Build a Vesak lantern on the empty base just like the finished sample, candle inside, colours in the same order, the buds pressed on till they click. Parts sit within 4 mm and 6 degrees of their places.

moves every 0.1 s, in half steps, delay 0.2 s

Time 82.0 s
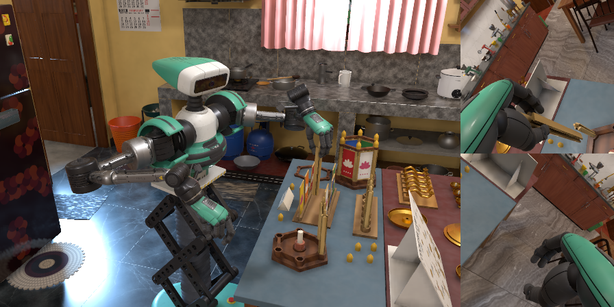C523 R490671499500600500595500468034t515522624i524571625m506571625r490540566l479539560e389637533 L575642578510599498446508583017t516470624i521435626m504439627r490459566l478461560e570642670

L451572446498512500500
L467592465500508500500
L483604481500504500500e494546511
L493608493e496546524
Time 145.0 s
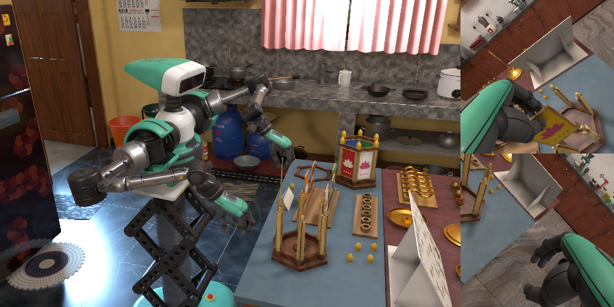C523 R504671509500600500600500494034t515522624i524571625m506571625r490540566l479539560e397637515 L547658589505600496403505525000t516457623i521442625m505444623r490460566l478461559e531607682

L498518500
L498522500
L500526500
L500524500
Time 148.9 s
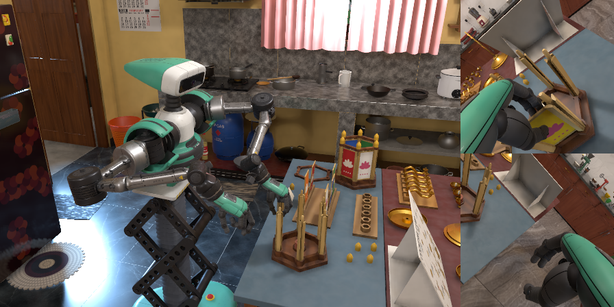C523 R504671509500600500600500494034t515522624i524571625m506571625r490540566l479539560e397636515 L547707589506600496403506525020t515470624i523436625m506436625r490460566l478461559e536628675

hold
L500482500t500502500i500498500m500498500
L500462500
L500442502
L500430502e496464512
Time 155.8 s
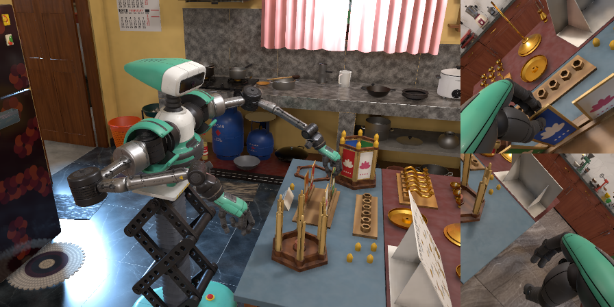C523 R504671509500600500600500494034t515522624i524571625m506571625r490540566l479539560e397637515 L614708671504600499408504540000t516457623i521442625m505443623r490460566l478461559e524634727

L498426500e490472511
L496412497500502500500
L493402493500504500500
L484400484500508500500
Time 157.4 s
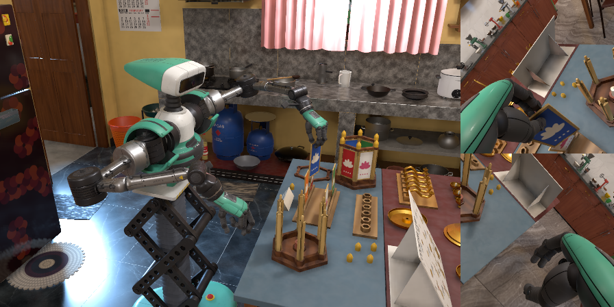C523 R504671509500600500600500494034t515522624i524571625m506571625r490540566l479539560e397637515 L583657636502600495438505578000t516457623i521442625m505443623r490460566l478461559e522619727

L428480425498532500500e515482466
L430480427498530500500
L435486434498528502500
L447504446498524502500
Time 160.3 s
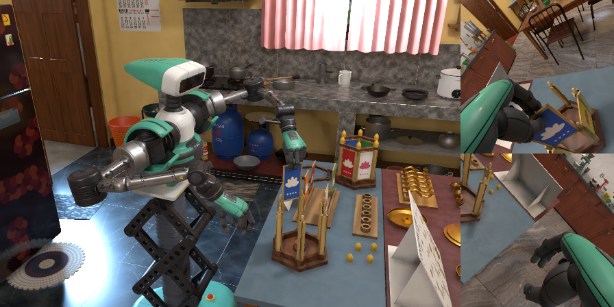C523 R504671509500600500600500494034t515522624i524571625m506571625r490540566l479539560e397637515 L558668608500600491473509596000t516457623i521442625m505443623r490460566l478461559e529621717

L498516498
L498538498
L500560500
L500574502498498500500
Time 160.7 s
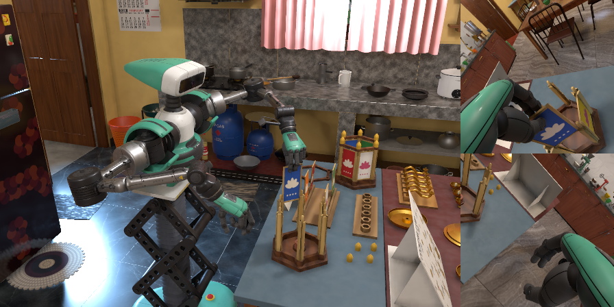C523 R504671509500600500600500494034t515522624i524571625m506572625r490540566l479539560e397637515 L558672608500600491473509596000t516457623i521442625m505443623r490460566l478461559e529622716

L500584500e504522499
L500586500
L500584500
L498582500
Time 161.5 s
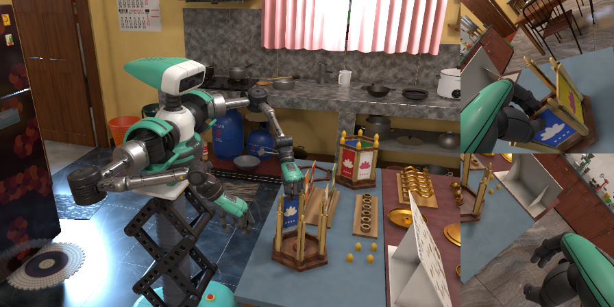C523 R504671509500600500600500494034t515522624i524571625m506571625r490540566l479539560e397636515 L558704608500600490472509596000t516457623i521442625m505443623r490460566l478461559e532633714

L500514500
hold
L500504500
hold
Lt499494498i500503499m500503499
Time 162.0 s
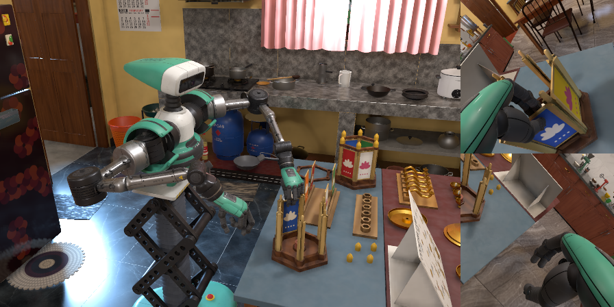C523 R504671509500600500600500494034t515522624i524571625m506571625r490540566l479539560e397637515 L558707608500599490472510596000t516457623i521441625m505443623r490460566l478461559e532634713

L500504502t500498500i500501500m500501500
Lt500501500i500499500m500499500
Lt500501500i500499500m500499500
L500502500t500502500i500498500m500498500
Lt500502500i500497500m500497500
Lt500507500i500495500m500495500
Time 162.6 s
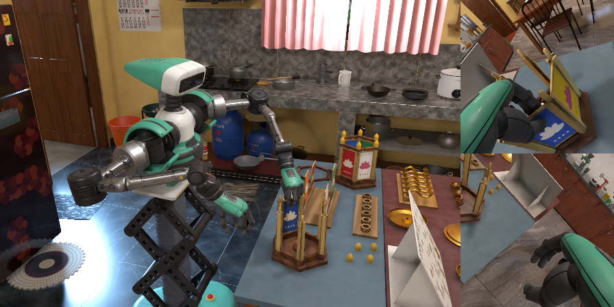C523 R504671509500600500600500494034t515522624i524571625m506571625r490540566l479539560e397637515 L558708608500600490472509596003t516459624i521440625m505441624r490460566l478461559e532634713

Lt500509500i501497500m501495501
Lt499509500i502499500
Lm501499501
Lt500503501m501500501
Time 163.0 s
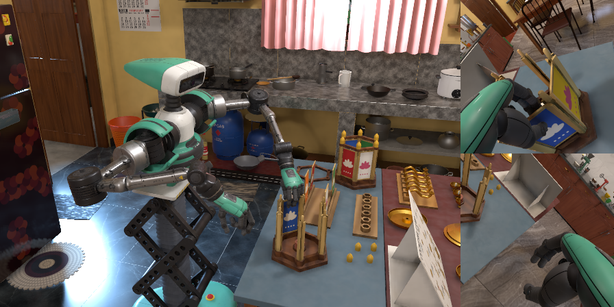C523 R504671509500600500600500494034t515522624i524571625m506571625r490540566l479539560e397637515 L558708608500600490472509596016t515467624i522436625m505436624r490460566l478461559e532634713

Li501500500
hold
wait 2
L500482500t500502500i500498500m500498500
L500460500
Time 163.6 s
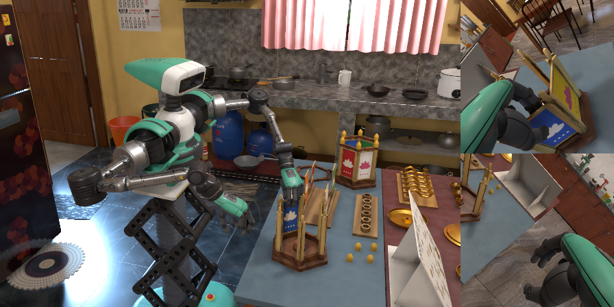C523 R504671509500600500600500494034t515522624i524571625m506571625r490540566l479539560e397637515 L558708608500600490472509596019t515470625i524436625m506436625r490460566l478461559e532634713

L500440500t500502500i500498500
L501432506
L512432526502492500500
L523442552502482500500
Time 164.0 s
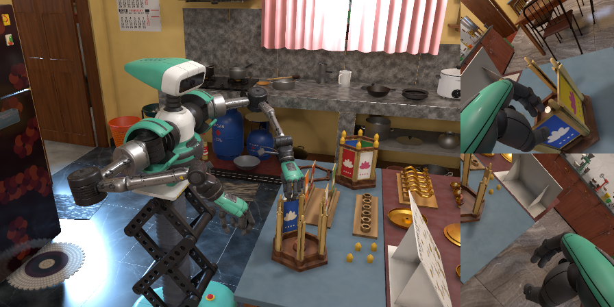C523 R504671509500600500600500494034t515522624i524571625m506571625r490540566l479539560e397637515 L558697609500600490472510596023t515472625i524434625m506434625r490460566l478461559e531631715

L535466578502472500500e467484562
L541490593502466502500e462492563
L542502599502464502500e459502561
L542506599504466501500
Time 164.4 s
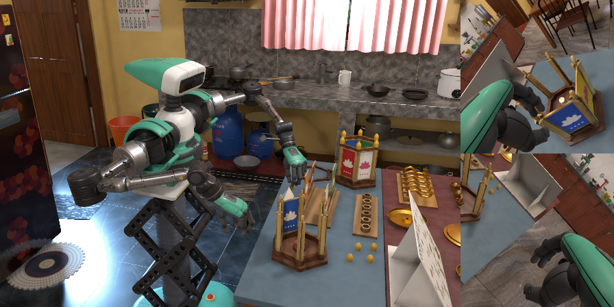C523 R504671509500600500600500494034t515522624i524571625m506571625r490540566l479539560e397637515 L564689624502600491455509589024t515472625i524434625m506434625r490460566l478461559e524627727

L544506600504466501500
L544508600504464501500
L544506598502464500500
L544504598504464501500
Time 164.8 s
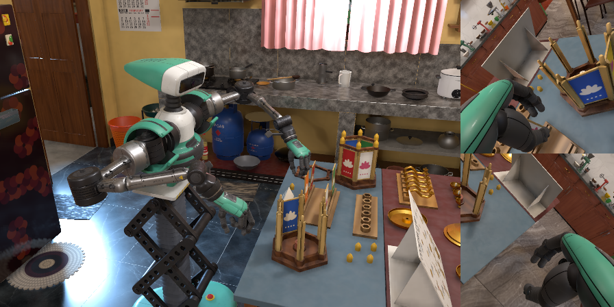C523 R504671509500600500600500494034t515522624i524571625m506571625r490540566l479539560e397637515 L573690645503600494433507574024t515472625i524434625m506434625r490460566l478461559e514630739

L544504600504464501500
L544506598504466499500
L541516591504468499500
L536528582502470500500
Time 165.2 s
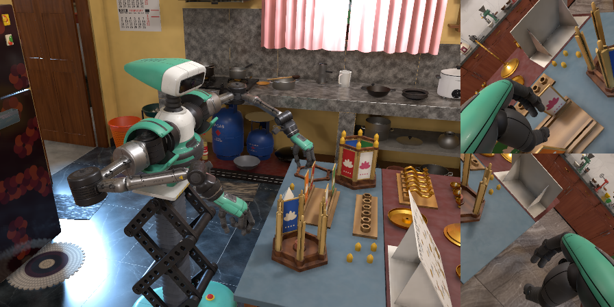C523 R504671509500600500600500494034t515522624i524571625m506572625r490540566l479539560e397637515 L582692666504600496416505555024t515472625i524434625m506434625r490460566l478461559e506633746

L526544558502478500500
L515552533502488498500e502502500
L506548513
L501534504500498500500
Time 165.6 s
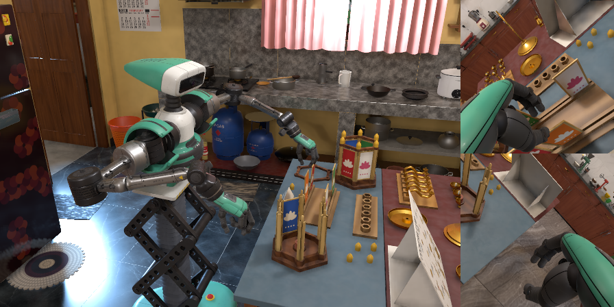C523 R504671509500600500600500494034t515522624i524571625m506571625r490540566l479539560e397637515 L587700680504600498409505540024t515472625i524434625m506434625r490460566l478461559e503635748

L498520500
hold
hold
hold
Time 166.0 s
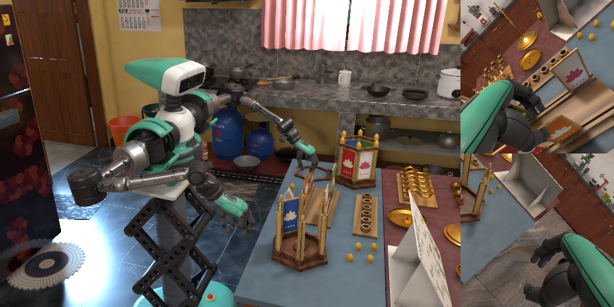C523 R504671509500600500600500494034t515522624i524571625m506571625r490540566l479539560e397637515 L588705680504600498408505539024t515472625i524434625m506434625r490460566l478461559e504635747

L502512500
L502526500
L502538502502502502500
L500540500
L500534500500500500500
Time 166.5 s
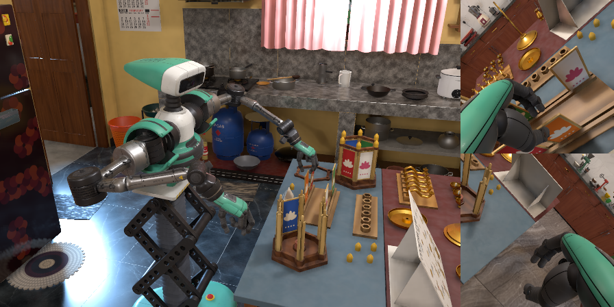C523 R504671509500600500600500494034t515522624i524571625m506571625r490540566l479539560e397637515 L588709680504600499408504540024t515472625i524434625m506434625r490460566l478461559e506636746

L498524500
L498512500
hold
L500500500
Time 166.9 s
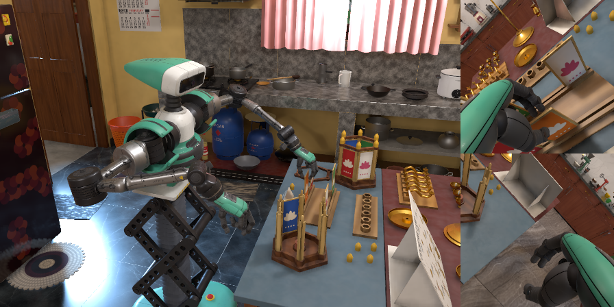C523 R504671509500600500600500494034t515522624i524571625m506571625r490540566l479539560e397637515 L588715680504600499408504540024t515472625i524434625m506434625r490460566l478461559e507637745

hold
Lt500496500i498502500m499502500
Lt500495500m499504499
Lt500495500m499504499
Lt500494500i500502500m499504499
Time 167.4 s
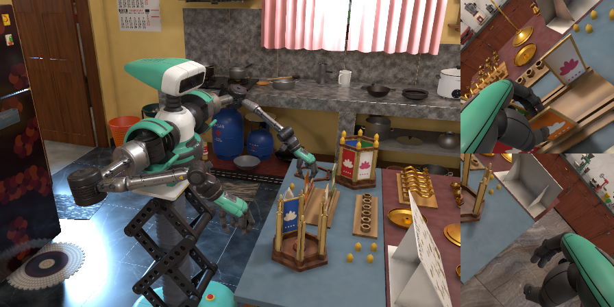C523 R504671509500600500600500494034t515522624i524571625m506571625r490540566l479539560e397637515 L588715680504600499408504540019t515470625i522435625m505436625r490460566l478461559e507637745

Lt501494499i500503500m499504499
Lt501493499m499504499
Lt501493499i500503500m499504499
Lt501494499i500504499m500504499
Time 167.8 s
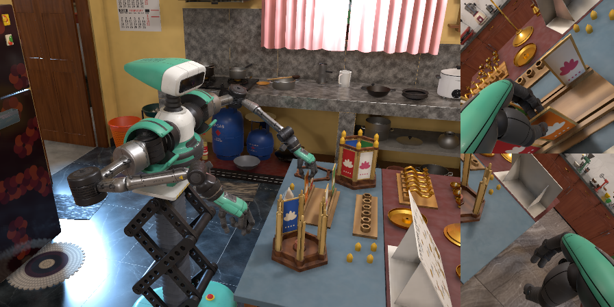C523 R504671509500600500600500494034t515522624i524571625m506571625r490540566l479539560e397637515 L588715680504600499408504540008t516463624i522438625m504441624r490460566l478461559e507637745

Lt501495499i500504499m500504499
Lt501493498i499504499m501504498
Lt500491497i499503499m500504498
Lt500491497i499504499m500504498
Lt500490497
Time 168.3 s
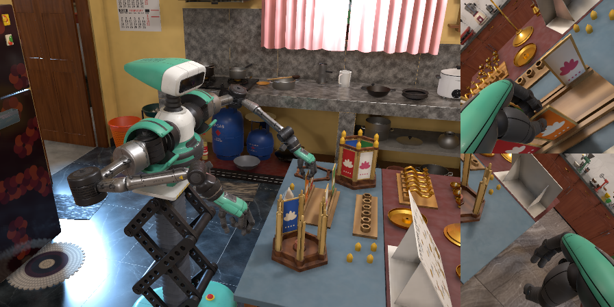C523 R504671509500600500600500494034t515522624i524571625m506571625r490540566l479539560e397637515 L588715680504600499408504540000t516458624i521442624m504443623r490460566l478461559e507637745

L500496500t500490496
L502484500t499489496
L504470499498500500500
L502466498
L500472500
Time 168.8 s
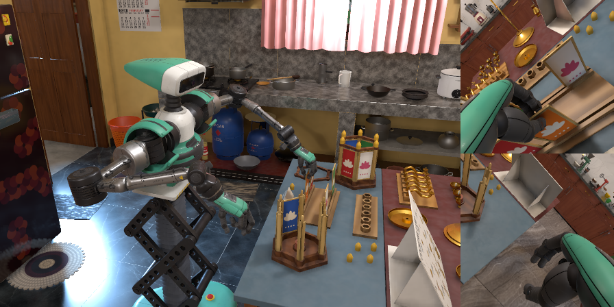C523 R504671509500600500600500494034t515522624i524571625m506572625r490540566l479539560e397637515 L588712680504600498408504540000t516457623i521442625m504443623r490460566l478461559e506636746

L500484500
L500494500
hold
hold
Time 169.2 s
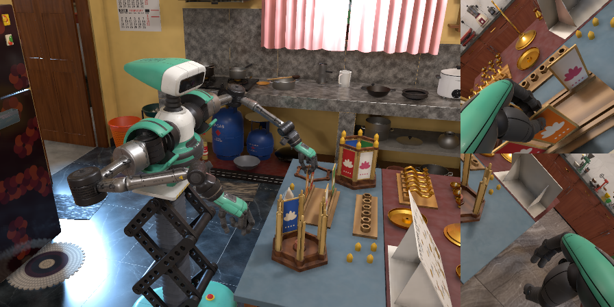C523 R504671509500600500600500494034t515522624i524571625m506571625r490540566l479539560e397637515 L588708680504600498408504540000t516457623i521441625m504443623r490460566l478461559e505636746

L500480500
L500460500
L499438496
L500424488
L500412474500498500500
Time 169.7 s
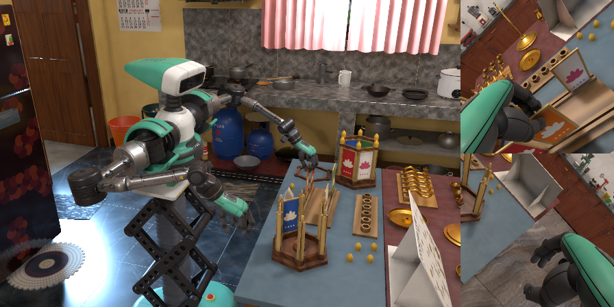C523 R504671509500600500600500494034t515522624i524571625m506571625r490540566l479539560e397637515 L588703680504600498408504540000t516457623i521441625m504443623r490460566l478461559e504635747

Re500502500 L499406455e518472487
L497412437500498500500e532468474
L497420423500496500500e540466463
Re500498500 L495438412e548464452
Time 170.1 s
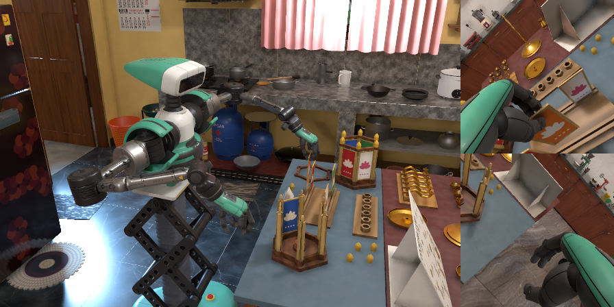C523 R504671509500600500600500494034t515522624i524571625m506571625r490540566l479539560e397637515 L588684673504600498408505539000t516457623i521441625m504443623r490460566l478461559e507630745

L496444404500496500500
L497452398500494500500
L497458396500494500500
L496460394500496500500
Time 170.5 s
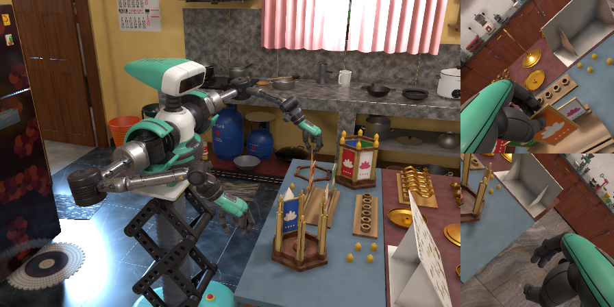C523 R504671509500600500600500494034t515522624i524571625m506571625r490540566l479539560e397637515 L588671654504600498407505536000t516457623i521441625m504443623r490460566l478461559e518622733

L495460396500496498500e540464419
L495462396498496498500e535464412
L495460396498494500500e530468409
L495460396498494500500e524472407
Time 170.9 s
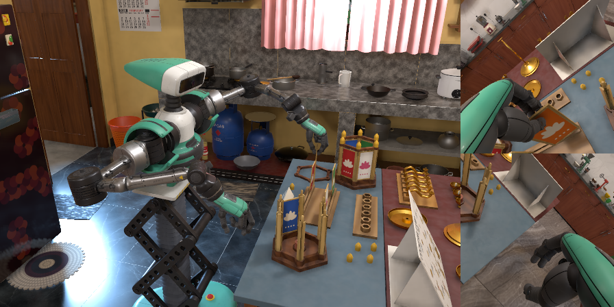C523 R504671509500600500600500494034t515522624i524571625m506572625r490540566l479539560e397637515 L588663632505600498406505533000t516457623i521441625m504443623r490460566l478461559e528615716

L495460396e519476402
L495460396500496498500e511478399
L495462396500494498500e503480395
L495468398e497486394
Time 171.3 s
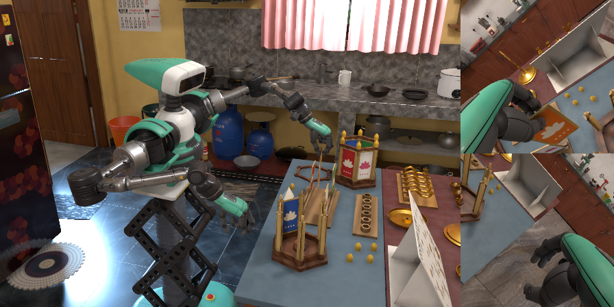C523 R504671509500600500600500494034t515522624i524571625m506571625r490540566l479539560e397637515 L587654609505600498405505529000t516457623i521441625m504443623r490460566l478461559e532610695

L496480404498496500500e492494402
L497512427498496500500
L499536453
L501544480
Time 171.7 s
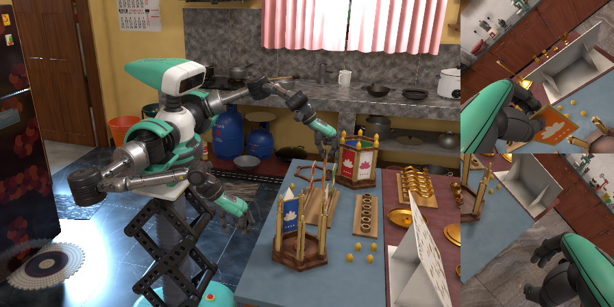C523 R504671508500600500600500494034t515522624i524571625m506571625r490540566l479539560e397637515 L587649588504600498404505526000t516456623i521441625m504443623r490460566l478461559e531608675

L501534496
L500518502
hold
L500500500
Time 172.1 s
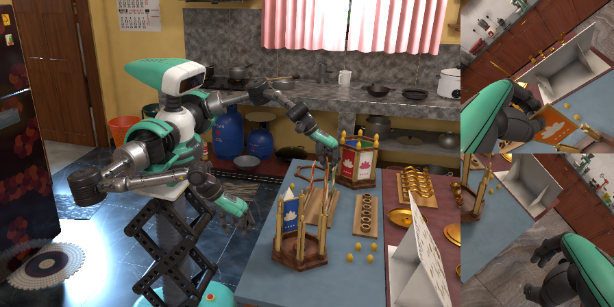C523 R504671509500600500600500494034t515522624i524571625m506572625r490540566l479539560e397637515 L587657584505600498403505525000t516456623i521441625m504443623r490460566l478461559e532612672

hold
hold
L502508500500500498500
L502514500
